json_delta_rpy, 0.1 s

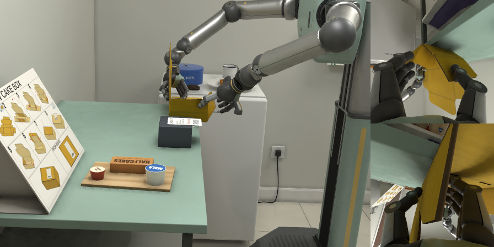R 636 -82 39, -6 80 -60, -94 -25 -24, 39, tips 0 -30 145, 23 25 145, 0 28 147, -23 28 147. L 493 178 87, 49 -60 -63, 83 55 12, 77, tips 0 49 145, 23 -46 147, 0 -45 147, -23 -46 147. Base. Camera 637 1938 559, -2 -95 -30, -100 1 4

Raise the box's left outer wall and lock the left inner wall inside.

{"right": {"grip": 0.30}, "left": {"position": {"x": -0.9, "y": -10.6, "z": 4.4}, "rotation": {"roll": 2.7, "pitch": -1.3, "yaw": -2.2}, "grip": 0.64}}
